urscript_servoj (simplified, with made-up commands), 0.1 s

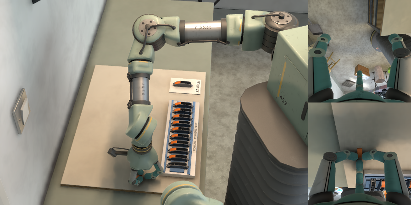R joints 89 27 -122 98 -116 68 18, 479 -147 838, 0 0 -100, -80 -60 0, 11, tips 0 -13 134, 13 8 133, -11 6 133. L joints 106 48 -97 93 -118 115 -84, 522 293 1105, 0 0 -100, 0 -100 0, 142, tips 0 82 147, 71 -41 147, -71 -41 147. Torso joints 425. Base. Camera 722 750 2113, -21 -67 -71, -95 31 -1
right: servoj([1.5529, 0.4754, -2.1337, 1.7143, -2.0177, 1.1855, 0.3085])
right: rq_move(235)
right: set_thumb([0.000, -0.013, 0.134])
right: set_index([0.013, 0.008, 0.133])
right: set_middle([-0.011, 0.006, 0.133])
left: servoj([1.8466, 0.8314, -1.6946, 1.6176, -2.0518, 2.0116, -1.4574])
left: rq_move(0)
left: set_thumb([0.000, 0.082, 0.147])
left: set_index([0.071, -0.041, 0.147])
left: set_middle([-0.071, -0.041, 0.147])
set_torso([0.425])
set_base([0.000, 0.000, 0.0000])

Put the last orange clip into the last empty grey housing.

right: servoj([1.5546, 0.4750, -2.1337, 1.7160, -2.0176, 1.1869, 0.3097])
right: rq_move(240)
right: set_thumb([0.000, -0.012, 0.131])
right: set_index([0.011, 0.007, 0.131])
right: set_middle([-0.011, 0.006, 0.132])
